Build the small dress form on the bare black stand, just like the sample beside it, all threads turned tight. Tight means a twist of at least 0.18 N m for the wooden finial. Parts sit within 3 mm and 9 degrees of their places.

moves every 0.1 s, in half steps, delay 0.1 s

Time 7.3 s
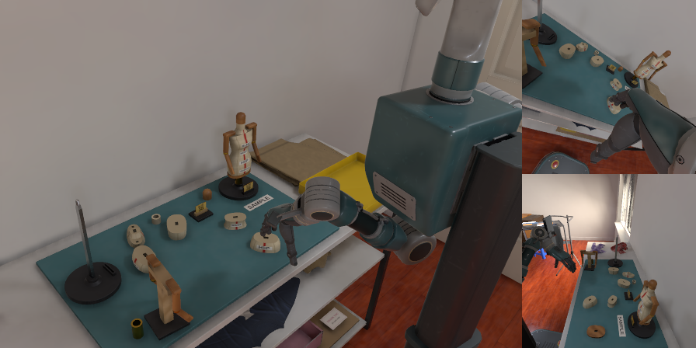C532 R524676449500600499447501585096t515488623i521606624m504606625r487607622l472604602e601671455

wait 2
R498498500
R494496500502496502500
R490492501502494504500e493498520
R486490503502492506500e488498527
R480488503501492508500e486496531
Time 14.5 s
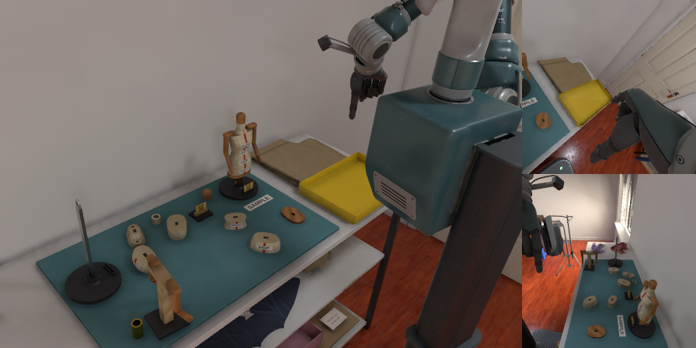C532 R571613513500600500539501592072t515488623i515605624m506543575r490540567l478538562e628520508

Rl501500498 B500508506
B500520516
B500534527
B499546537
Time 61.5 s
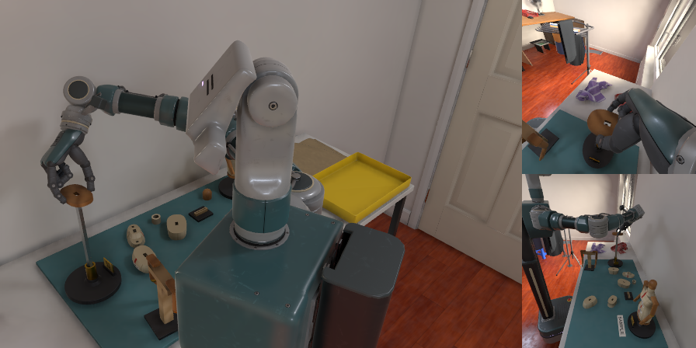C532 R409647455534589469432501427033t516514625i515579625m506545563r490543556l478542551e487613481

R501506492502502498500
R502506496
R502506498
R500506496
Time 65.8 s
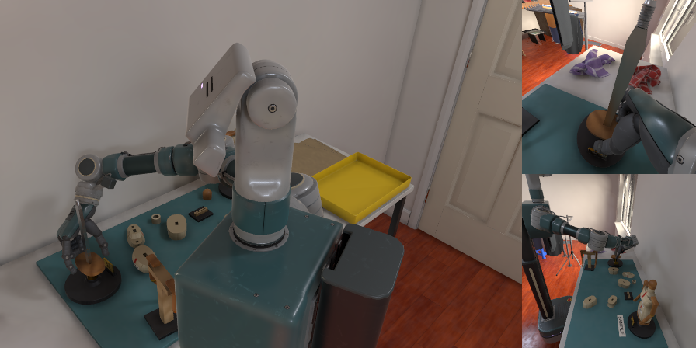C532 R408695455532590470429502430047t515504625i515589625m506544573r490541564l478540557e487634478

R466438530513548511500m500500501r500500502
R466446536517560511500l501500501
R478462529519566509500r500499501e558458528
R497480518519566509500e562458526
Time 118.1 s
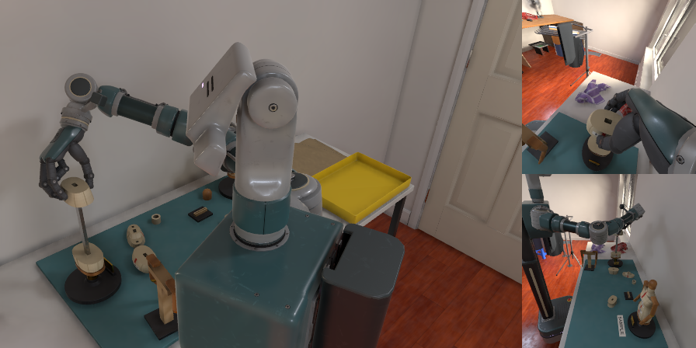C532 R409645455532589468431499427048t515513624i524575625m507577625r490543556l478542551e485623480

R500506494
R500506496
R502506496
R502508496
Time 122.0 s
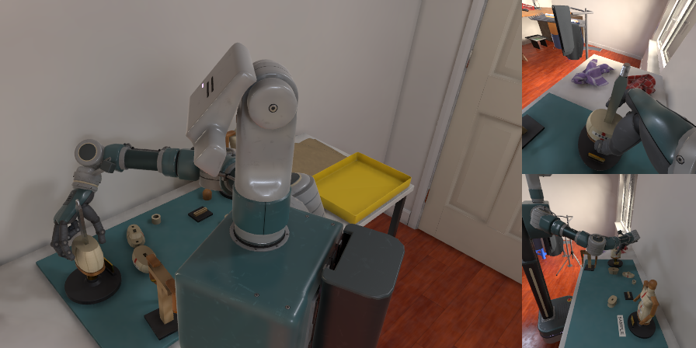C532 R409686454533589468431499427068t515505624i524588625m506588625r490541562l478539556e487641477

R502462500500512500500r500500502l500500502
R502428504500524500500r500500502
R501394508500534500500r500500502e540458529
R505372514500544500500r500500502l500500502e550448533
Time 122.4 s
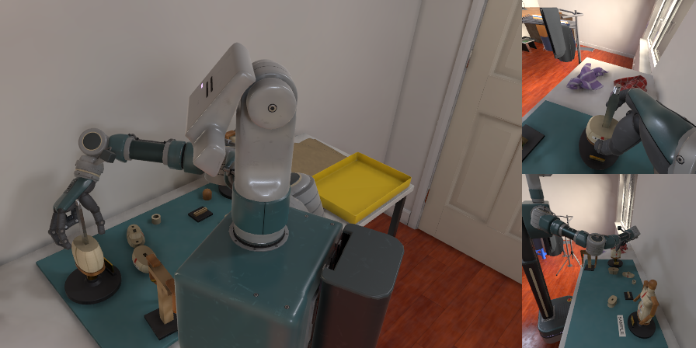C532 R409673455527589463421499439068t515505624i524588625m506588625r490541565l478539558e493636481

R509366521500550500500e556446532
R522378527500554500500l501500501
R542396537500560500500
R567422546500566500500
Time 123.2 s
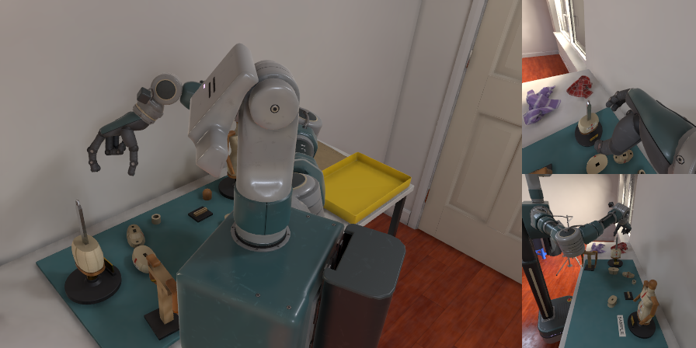C532 R432641475488589456403499525068t515505624i524588625m506588625r490541566l479539559e541618487

R618526562500564500500
R616538561498560498500
R612546563498558498500e612450433
R606556563500554500500e594456432
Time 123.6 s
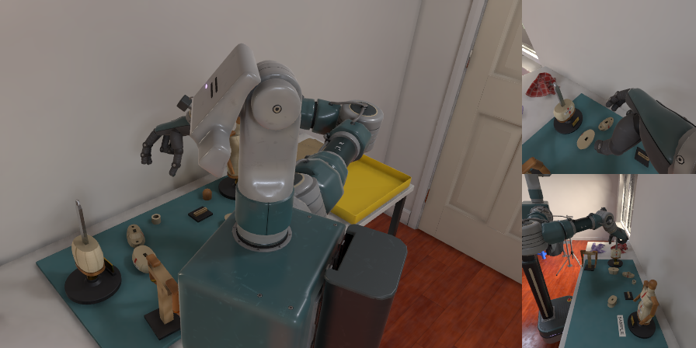C532 R456648489470589465424500565068t515505624i524588625m506588625r490541566l479539559e570607475

R600566560500548500500e574464439
R595576558500544498500
R587582558500540498500
R581592555500532498500
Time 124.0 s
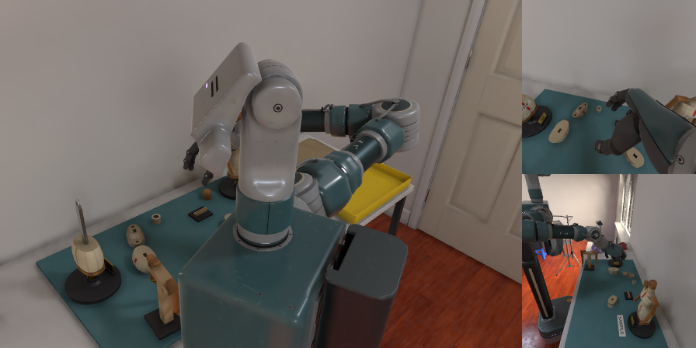C532 R475663502460589476449500586068t515505624i524588625m506588625r490541566l479539559e582600464

R573600553500526498500
R565606550500524498500e504524502
R559608548502522500500
R552606541502520500500
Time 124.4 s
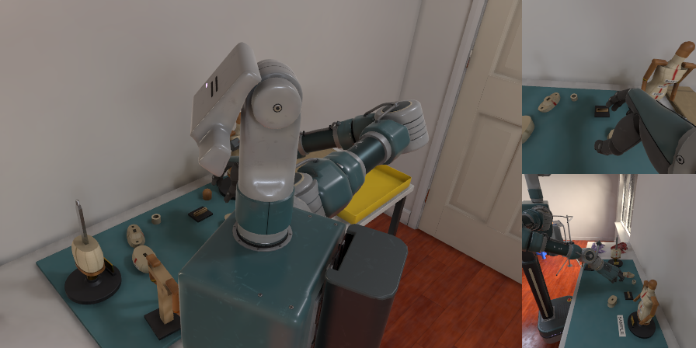C532 R490685514457589484465500594068t515505624i524588625m506588625r490541566l479539559e584604464

R544600533500518498500
R531582524500516498500
R517558513502514498500
R506532502502510498500
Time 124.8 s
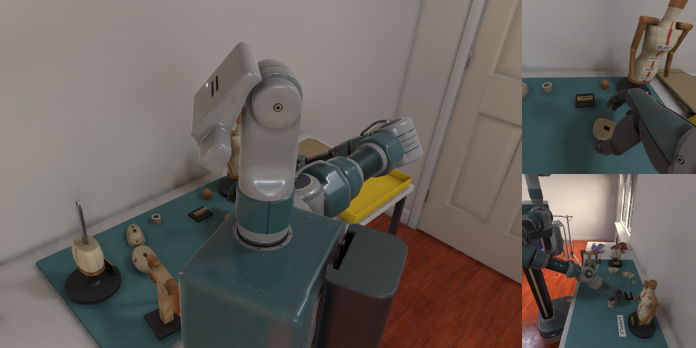C532 R497703519456589489476500597068t515505624i524588625m506588625r490541566l479539559e583615465

R502512498
hold
hold
hold
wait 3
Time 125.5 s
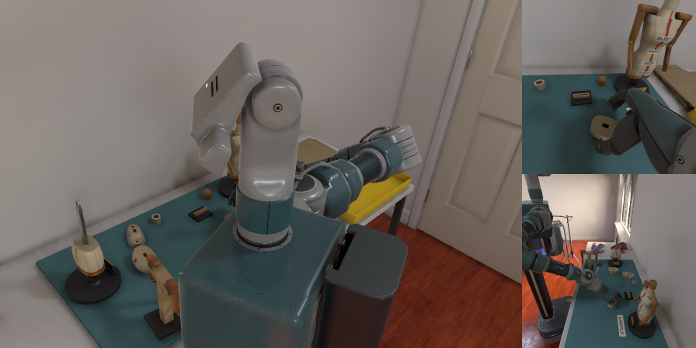C532 R497705519456589490478500598068t515505624i524588625m506588625r490541566l479539559e583617465

R498500500
hold
hold
hold
R500518496t500503500i500497500m500497500
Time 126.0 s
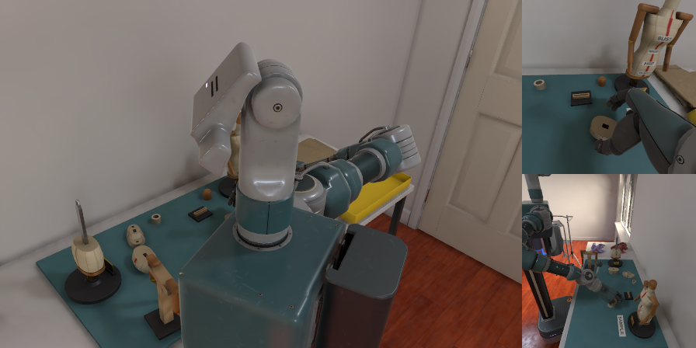C532 R497705520456589490478500598068t515505624i524588625m506588625r490541566l479539559e583617465

R500536496t500506500i500495500m500495500
R498538498i500495500m500495500
R498528498t500505500i500495500m500495500
R500514498t500505500i500495500m500495500
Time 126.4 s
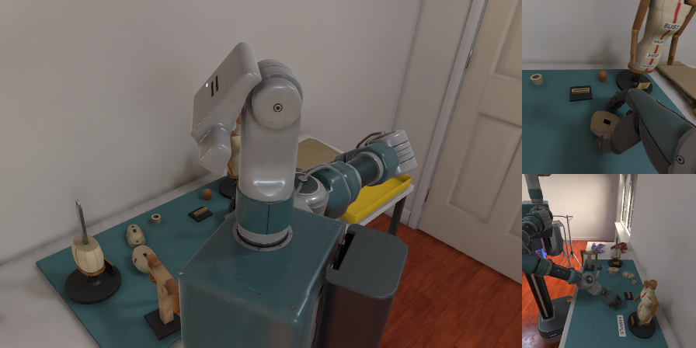C532 R497712519456589490478500597057t515511624i524583625m506583625r490541566l479539559e582622466

R500504498i500495500m500495500
Rt500504500i500495500m500495500
Rt500504500i500495500m500495500
Rt500504500i500495500m500495500
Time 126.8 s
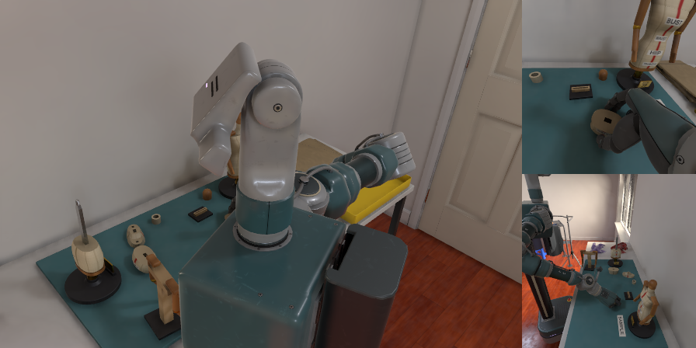C532 R497712519456589490478500597046t515515624i524577625m506576625r490541566l479539559e581622466

Rt500504500i500495500m500495500
Rt500504500i500495500m500495500
Rt500504500i500495500m500495500
Rt500499500i500498500m499500500
Rt501505499i499498499m500498499r500500499
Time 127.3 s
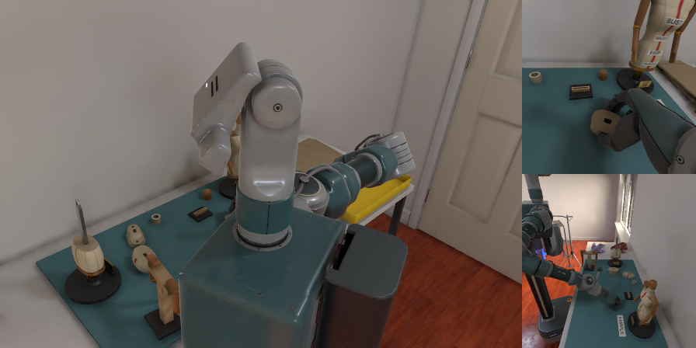C532 R497712519456589490478500597038t515518625i524571626m506571626r490541566l479539559e581622466

Rt501511498i499496499m500496498r500500497l500500498
Rt501516497i499494499m500494498
Rr500500497l501500497
R500498498i499492499m500493499r500500497
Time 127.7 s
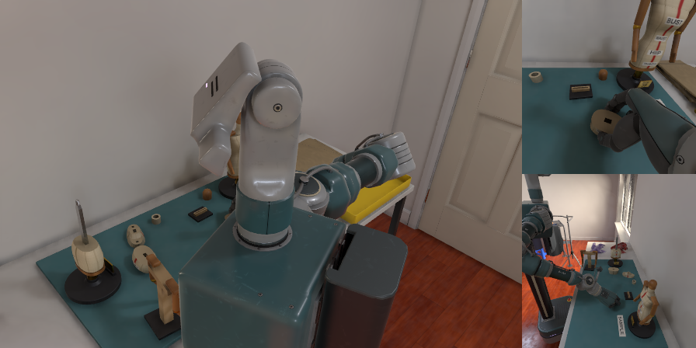C532 R497713519456589490478500597036t515520624i524571625m506571625r490541564l479539557e581622466

R500494498m500493498r500500497l501501498
R498486496r500500497l500500498
R487470489500492500500r500500497l500500498
R471454478500484500500
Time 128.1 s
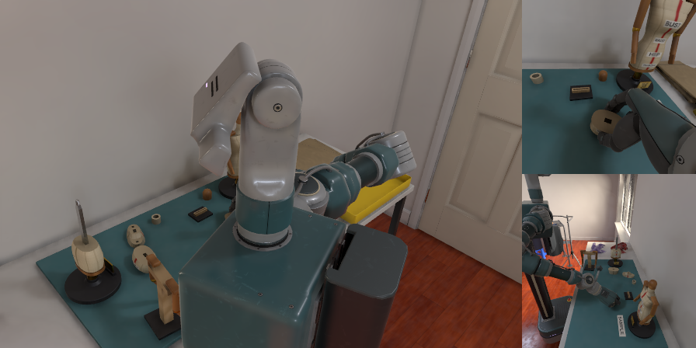C532 R497711519456589490477500597036t515520624i524571626m506571625r490540560l479540555e582621466

R444436460500478500500r500501497l500501498
R421422445500474500500
R406416434500472500500
R404416432500472500500r499501499l500501498e479486517
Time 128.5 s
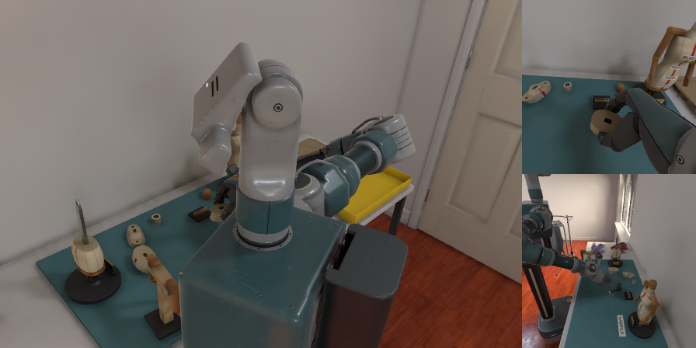C532 R484696510459589483461500592036t515520624i523571626m506570625r490541557l479541552e580613468

R404418432500472502500
R404418432500468502500
R404420432500462500500r500501499
R404418432500454500500
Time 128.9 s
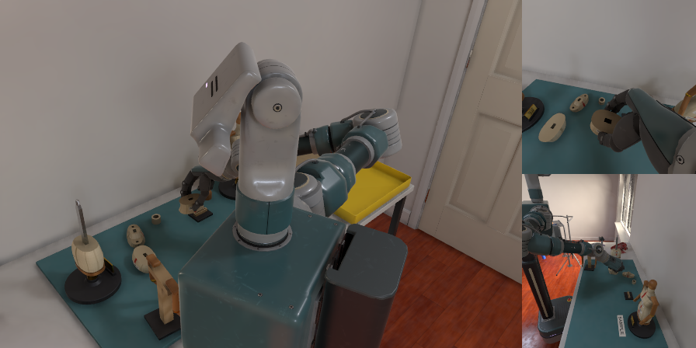C532 R464679496463589474442500582036t515520624i523571626m506570625r490542557l478542551e574611472

R406418432500444500500
R410420434500436500500
R421430443500430500500
R431440450500428502500
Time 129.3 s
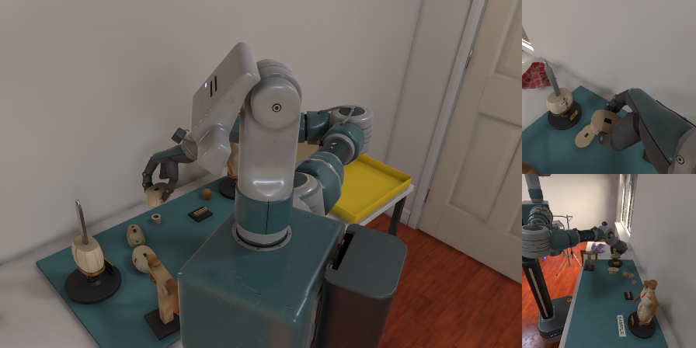C532 R445663483477589461414500551036t515520624i523571626m506570625r490543556l478542551e561613480

R439446454500426502500
R441450452500426502500
R437452450500426502500e378504524
R431452446500426500500
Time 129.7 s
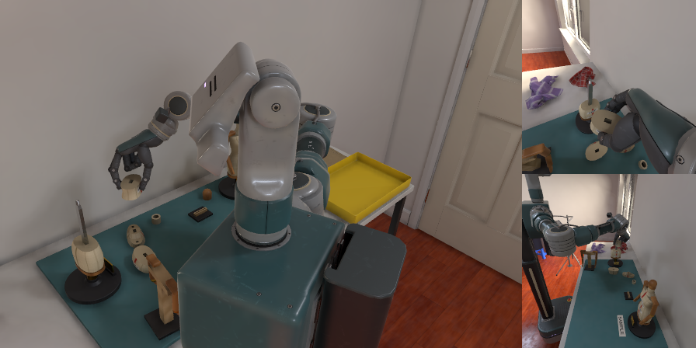C532 R431651472502589454400499494036t515520624i523571626m506570625r490543556l478542551e534616489

R424454439500426500500
R420460433500428500500
R424470437500434500500
R433484444500442500500
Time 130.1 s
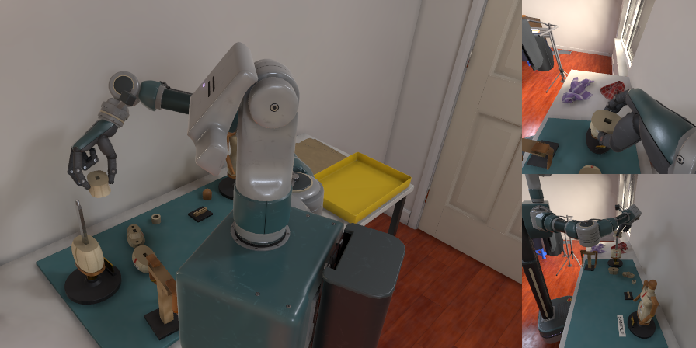C532 R417643461522589460414499450036t515520624i523571626m506570625r490543556l478542551e509616488

R456502461500456500500e400492466
R479514479500472500500
R496512494502488502500
R500506496
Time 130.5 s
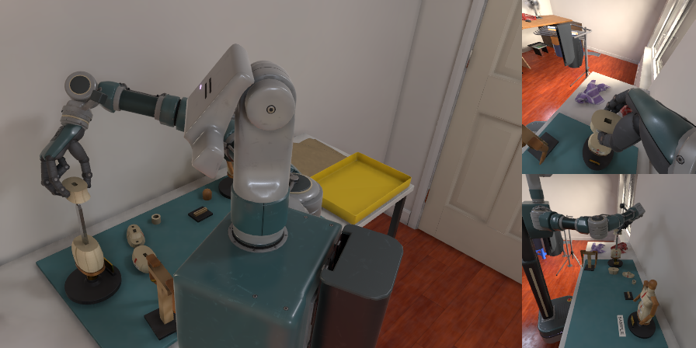C532 R409645455533589468432499427036t515520624i523571626m506570625r490543556l478542551e487615481

hold
hold
hold
hold
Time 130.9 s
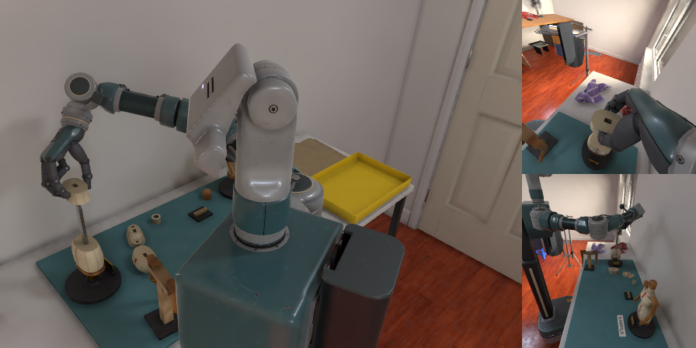C532 R409645455532589468431499427036t515520624i523571626m506570625r490543556l478542551e487615481

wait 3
R502498496
R504498496
hold
hold
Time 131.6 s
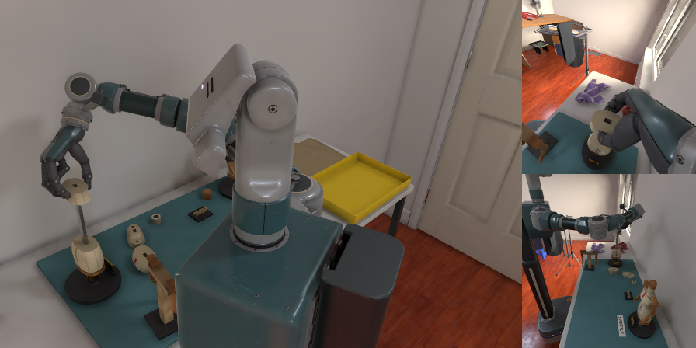C532 R409645455532589468431499427036t515520624i523571626m506570625r490543556l478542551e488615481

hold
R498502494498500500500
R498506494496500500500
R498508494
R500506496
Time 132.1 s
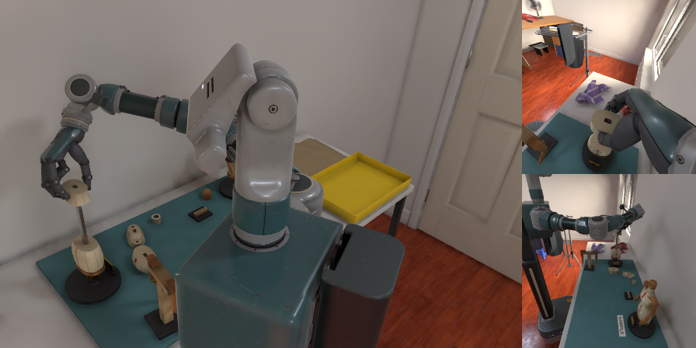C532 R409646454532588466431498427036t515520624i523571626m506570625r490543556l478542551e487616481

R502506498
R502508498
R502508496
R500508496
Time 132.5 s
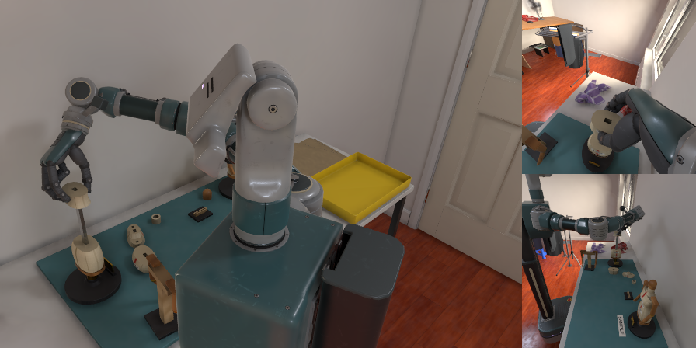C532 R409647454532589466431497427036t515520624i523571626m506570625r490543556l478542551e487617481

hold
R502502496
R502500496
hold
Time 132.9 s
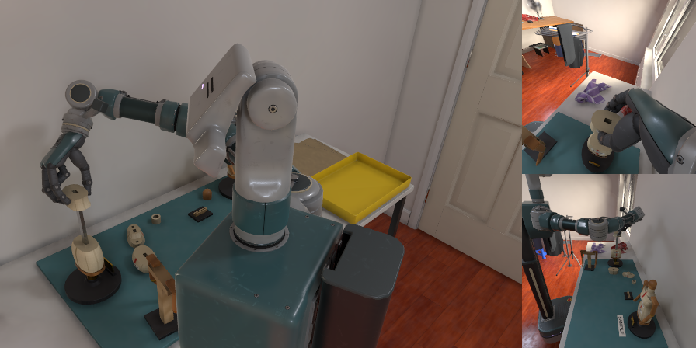C532 R409649454532589466431497427036t515520624i523571626m506570625r490543556l478542551e487618481

hold
R502504498500502502500
R502512498
R502524498502502502500
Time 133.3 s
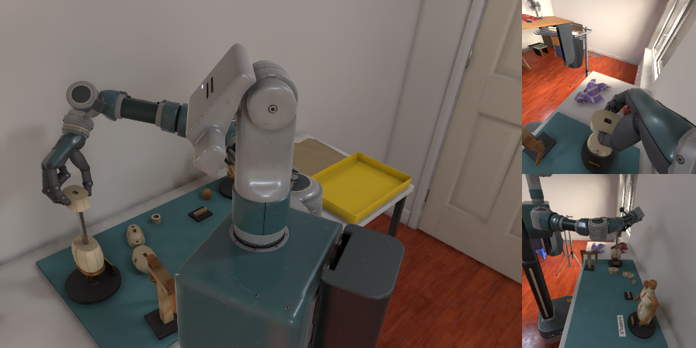C532 R409649455531589466431497428036t515520624i523571626m506570625r490543556l478542551e488618481

R500532496
R500548496i500493498m499494499
R500562498
R502574498
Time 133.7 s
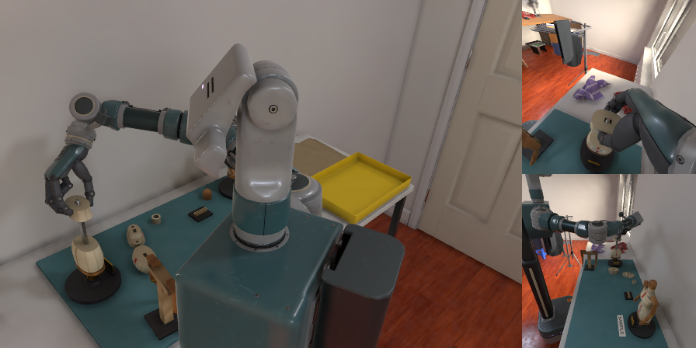C532 R409658454531589467430497428036t515520624i524571626m506571625r490543556l478542551e489621482

R502578498e498528496
R500570496
R500556496
R502540496
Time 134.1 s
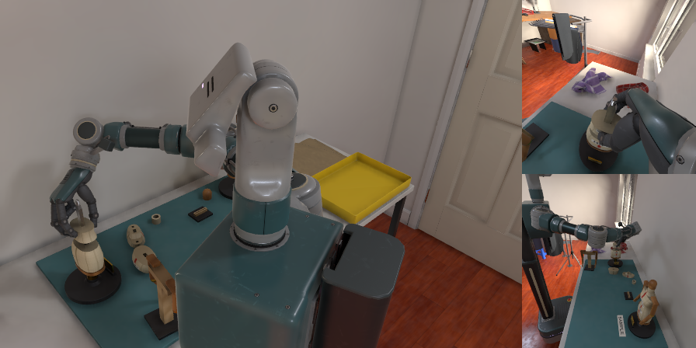C532 R409675454531589467430497428036t515520624i524571625m506571626r490543556l478542551e489629481

R502524498
R502510498
hold
R500500496
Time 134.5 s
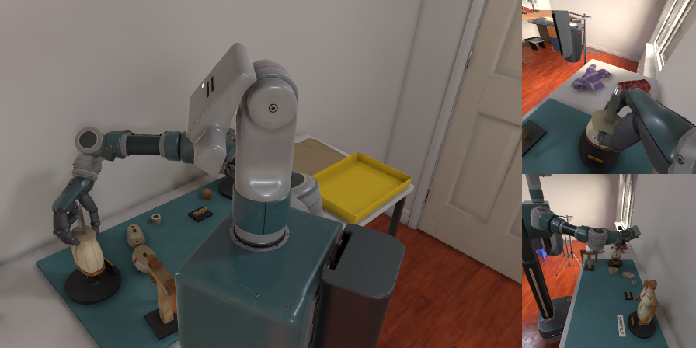C532 R409678454531589467430497428036t515520624i524571625m506571626r490543556l478542551e489630480

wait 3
Rt500507499i500496499m500497499
Rt500499500i500499500m500499500
Ri500501500m500501500
Rt500499500i500502500m500502500
Rt500499500i500503500m500503500
Rt500498500i500503500m500503500
R502498498t500492500i500509500m500510500r500500503l500499503
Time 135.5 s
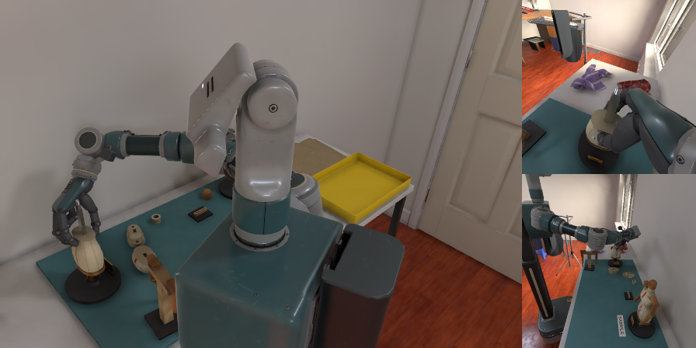C532 R409678454531589467430497428042t515517624i524574625m506574626r490543556l478542551e489630480

Rt500487500i500514500m500514500r500499504
Rt500483500i499517500m500517500r500498507l501498506
Rt500489500l500499503
Rr500500504
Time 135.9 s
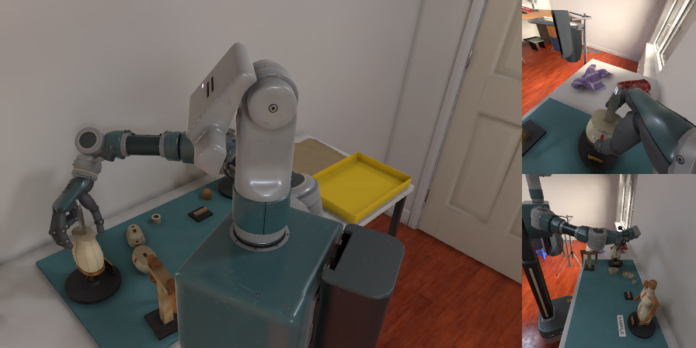C532 R409678455531589467430497428072t515503624i524589626m506589626r490541562l479540555e489630480

Ri500502500r500500502l500500502
R502488496r500500502
R502468498
R500440504502502502500r500500502l500500502
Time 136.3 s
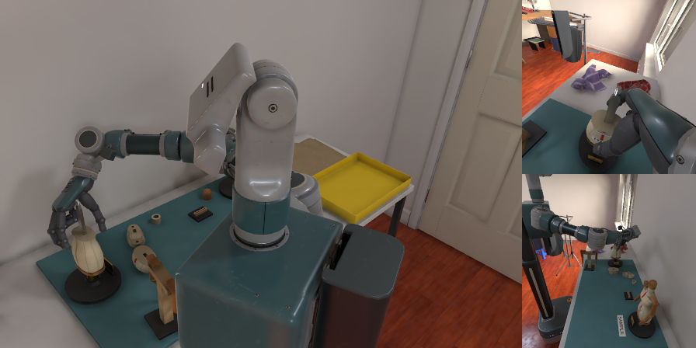C532 R409677454531589467430497428078t515500624i524593626m506593626r490541565l478539558e489630480

R499410512504506504500e503458510
R499390520506506506500e507446510
R499382522508506506500l501500501
R499390520508506504500
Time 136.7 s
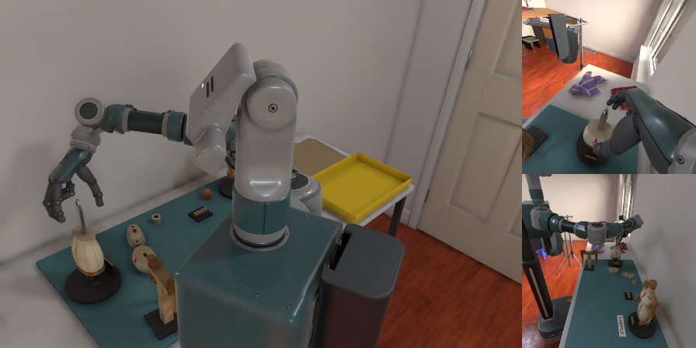C532 R408655459526591469428497431078t515500624i524593626m506593626r490541566l478539559e491619483

R497406516506506502500
R497430512504506502500
R500454506504504502500
R502474502
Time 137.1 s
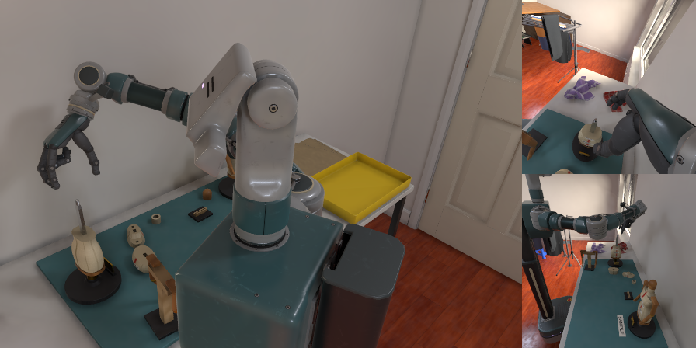C532 R407640462523593471425498434078t515500624i524593626m506593626r490541566l479539560e491614483

R502488500
hold
hold
hold
B496498500
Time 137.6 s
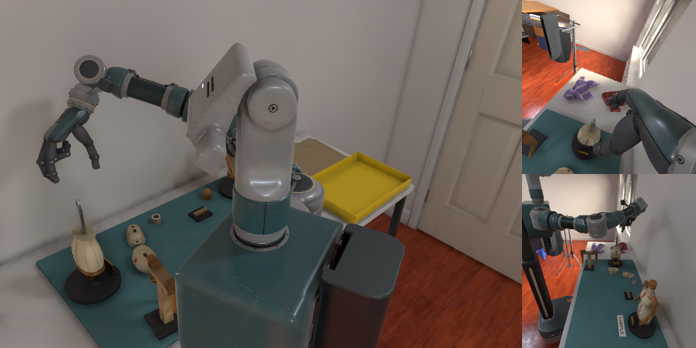C532 R407638463523593471425498434078t515500624i524593626m506593626r490541567l479539560e491612483

B486492500
R504498496 B472484499
B460477498
B453473498
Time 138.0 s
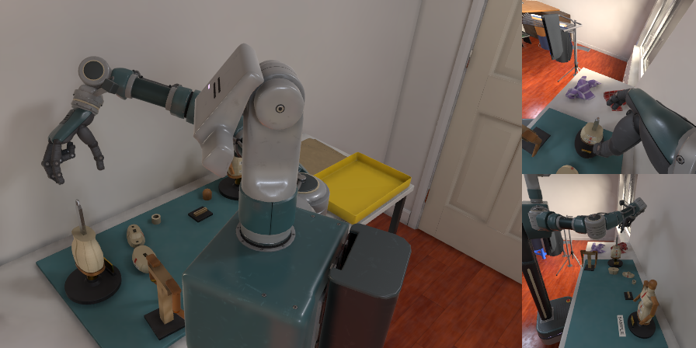C532 R415638463523593472425498434078t515500624i524593626m506593626r490541567l479539560e503612484

B453473498
B459477499
B472484499
B487492500
